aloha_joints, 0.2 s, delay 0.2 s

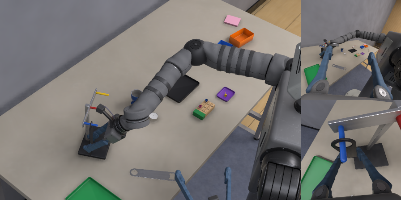R joints 86 8 -106 82 -154 72 62, 681 62 897, 64 10 -76, 16 -99 0, 38. L joints -6 31 67 144 -79 108 -51, 245 278 1208, 43 -90 -7, -90 -43 3, 124. Camera 220 1059 2233, 17 -69 -71, -94 -32 8
[-0.103, 0.539, 1.178, 2.507, -1.375, 1.879, -0.891, 1.00, 1.503, 0.139, -1.847, 1.427, -2.692, 1.264, 1.091, 0.31]

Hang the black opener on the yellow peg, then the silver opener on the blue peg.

[-0.103, 0.539, 1.178, 2.508, -1.375, 1.879, -0.891, 1.00, 1.533, 0.150, -1.865, 1.475, -2.686, 1.280, 1.118, 0.22]
